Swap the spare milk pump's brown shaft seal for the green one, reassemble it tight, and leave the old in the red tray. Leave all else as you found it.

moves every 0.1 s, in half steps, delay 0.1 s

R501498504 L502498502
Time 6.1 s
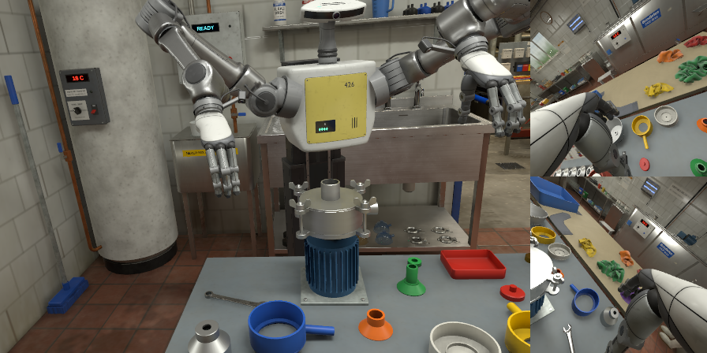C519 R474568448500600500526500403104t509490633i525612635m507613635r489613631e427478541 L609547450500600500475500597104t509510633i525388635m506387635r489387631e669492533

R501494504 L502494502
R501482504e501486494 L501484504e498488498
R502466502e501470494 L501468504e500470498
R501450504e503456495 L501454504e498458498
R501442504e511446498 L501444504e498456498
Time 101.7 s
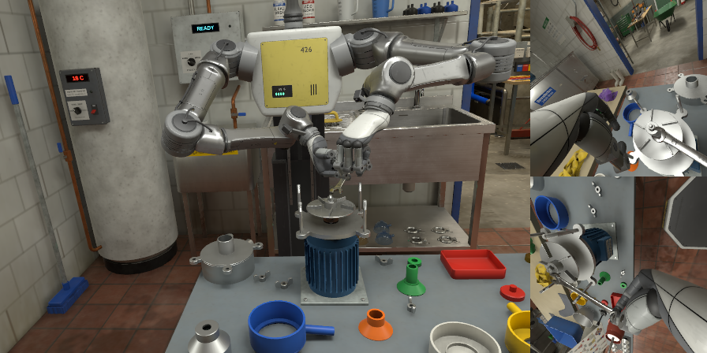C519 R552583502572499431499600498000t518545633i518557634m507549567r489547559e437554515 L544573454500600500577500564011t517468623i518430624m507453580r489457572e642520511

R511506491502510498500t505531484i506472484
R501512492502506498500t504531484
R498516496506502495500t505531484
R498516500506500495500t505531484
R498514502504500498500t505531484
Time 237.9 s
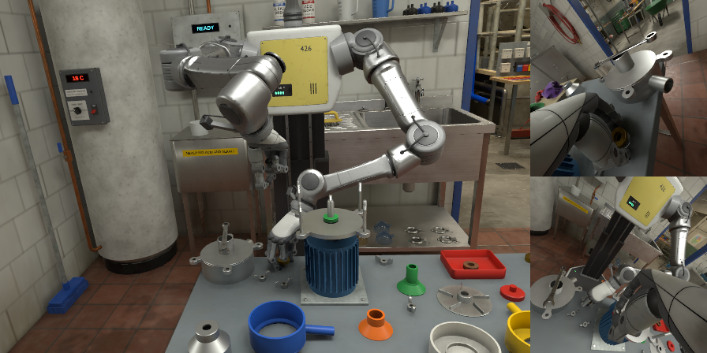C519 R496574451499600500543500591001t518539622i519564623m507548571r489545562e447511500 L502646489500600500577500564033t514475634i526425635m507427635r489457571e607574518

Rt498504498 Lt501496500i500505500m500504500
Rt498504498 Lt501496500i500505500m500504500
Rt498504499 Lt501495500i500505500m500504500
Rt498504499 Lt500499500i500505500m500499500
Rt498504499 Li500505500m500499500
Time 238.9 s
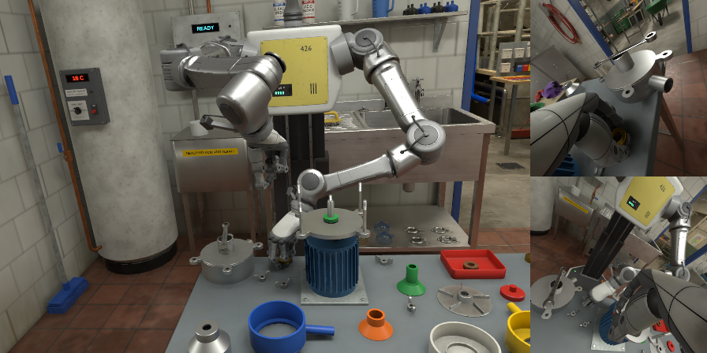C519 R496574451499600500542500591001t518539622i519564623m507548571r489545562e447511500 L502646489500600500577500564021t515470634i525433635m507432635r489457569e607574517

Rt498504498 L498494500t502477492m500512495r500500497
Rt498504498 L500486500t502477493r500500497
Rt498504499 L500468502t501480494i499509497m500510496r500499497
Rt498504499 L500450504t501483496i499507498m499508497r500499497
Rt498504499 L498430502t501483496r500499497
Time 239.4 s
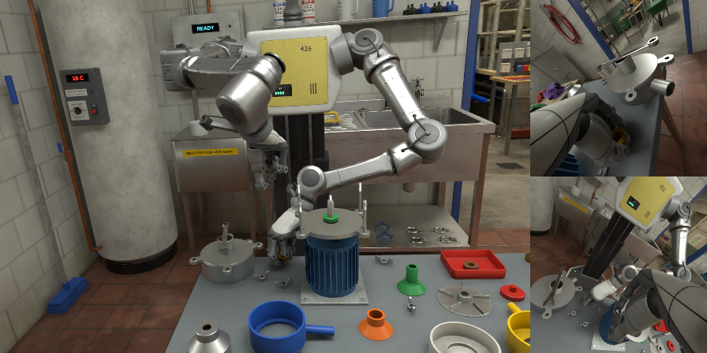C519 R495574450499600500542500591001t518539622i519564623m507548571r489545562e447511500 L502642489500600500577500564021t515470634i526434635m507432635r489456564e607573517

Rt498504499 L500416502t501481495i498508498m500510497r500499497
Rt498504499 L500404502t501478493i498510497m500511496e508446461
Rt498504499 L498396502t502477492i498511496m500512495r500499498
Rt498504499 L498390500t502477492r500499499
Rt498504498 L498386502t501477492
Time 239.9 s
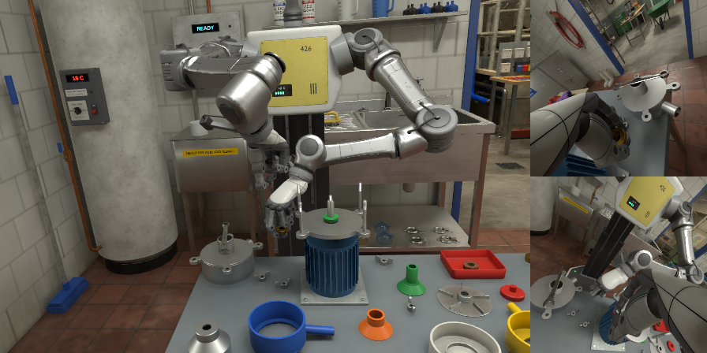C519 R496574450499600500543500591001t518539622i519564623m507548571r489545562e447511500 L502619489500600500577500564021t515470634i525434635m507432636r489454560e610562509

Rt498504498 L500384502t501477493e500428460
Rt498504498 L500386502t501477493e500422460
Rt498504499 L506388495t501477493
Rt498504499 L511388491t501477493
Rt498504499 L522394480t501477493
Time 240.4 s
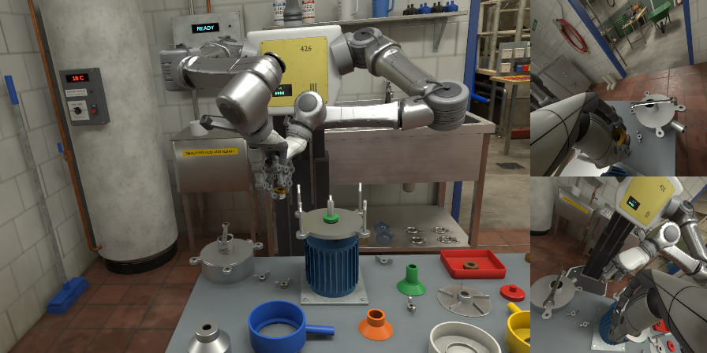C519 R495574450499600500542500591001t518539622i519564623m507548571r489545562e447511500 L503590489500600500577500564021t515470634i525434635m507432636r489454560e611545500

Rt498504499 L535402471t501477493
Rt498504499 L550416457t501477493
Rt498504499 L563432446t501477493
Rt498504499 L572456437t501477493e564440520
Rt498504498 L576480432t501477493i499510497
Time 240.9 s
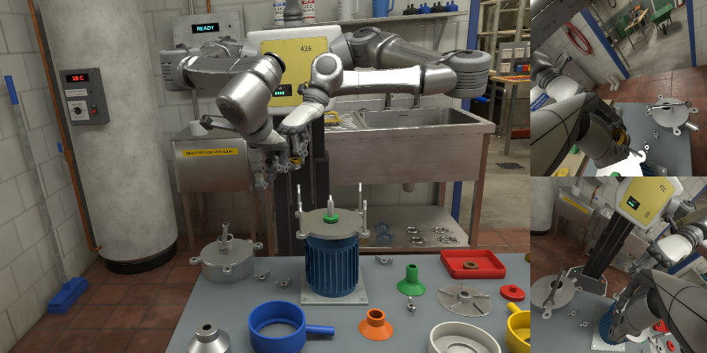C519 R496574450499600500542500591001t518539622i519564623m507548571r489545562e447511500 L515569478500600500577500564021t515470634i525434635m507432636r489454560e621526499

Rt498504498 L574510435t501477493
Rt498504498 L567538443t501477493
Rt498504499 L548556459t501477493
Rt498504499 L530560473t501477493m499513494
Rt498504499 L513544489t501477493
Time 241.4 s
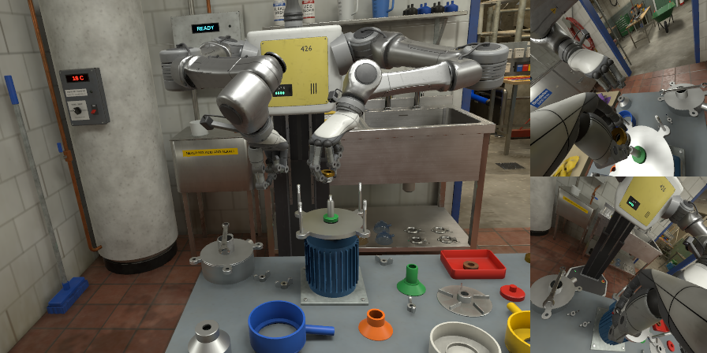C519 R496574450499600500543500591001t518539622i519564623m507548571r489545562e447511500 L531576464500600501577500564020t515470634i526434635m507432636r489454560e635522506

Rt498504499 L502524498t501477493
Rt498504499 L498508502t501477493
Rt498504499 Lt501477493
Rt498504499 L498498504t501477493
Rt498504498 Lt501477493
